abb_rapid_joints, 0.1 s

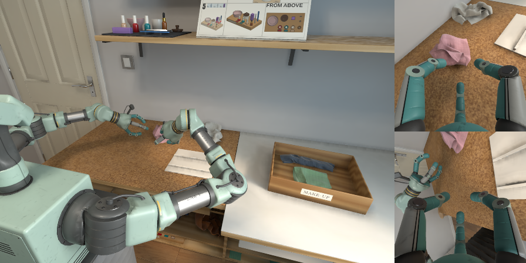R joints 73 44 -49 107 -117 86 -6, 561 -119 165, 38 65 -66, -62 -35 -70, 46, tips 0 -31 147, 27 16 147, -27 16 147. L joints 90 33 -89 77 -100 40 -81, 726 80 109, 58 -58 -56, -52 -80 29, 61, tips 0 39 146, 33 -20 147, -34 -19 147. Torso joints 217. Base. Camera -226 -499 666, 85 23 -47, 27 -96 1
T_ROB_R: MoveAbsJ [73.3,44.5,-49.1,107.2,-117.2,85.6,-5.7], vmax, fine, tool0;
T_ROB_R: g_MoveTo 46.2;
T_ROB_R: Set_thumb [0.0,-31.3,146.8];
T_ROB_R: Set_index [26.7,15.5,146.5];
T_ROB_R: Set_middle [-26.9,15.6,146.5];
T_ROB_L: MoveAbsJ [89.8,33.0,-89.2,77.2,-99.7,40.2,-81.3], vmax, fine, tool0;
T_ROB_L: g_MoveTo 61.4;
T_ROB_L: Set_thumb [0.0,38.8,146.5];
T_ROB_L: Set_index [33.3,-19.7,147.0];
T_ROB_L: Set_middle [-33.5,-19.2,146.9];
Set_torso [217.2];
Set_base [0.0,0.0,0.0];

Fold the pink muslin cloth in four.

T_ROB_R: MoveAbsJ [70.3,46.9,-46.0,110.3,-116.4,83.3,-2.2], vmax, fine, tool0;
T_ROB_R: g_MoveTo 46.3;
T_ROB_R: Set_thumb [0.0,-31.4,146.8];
T_ROB_R: Set_index [26.8,15.6,146.5];
T_ROB_R: Set_middle [-26.8,15.9,146.5];
T_ROB_L: MoveAbsJ [84.6,32.3,-84.7,72.6,-92.7,35.4,-99.3], vmax, fine, tool0;
T_ROB_L: g_MoveTo 61.8;
T_ROB_L: Set_thumb [0.0,38.9,146.4];
T_ROB_L: Set_index [33.4,-19.8,146.9];
T_ROB_L: Set_middle [-34.1,-19.0,146.8];
Set_base [-0.1,0.2,0.0];
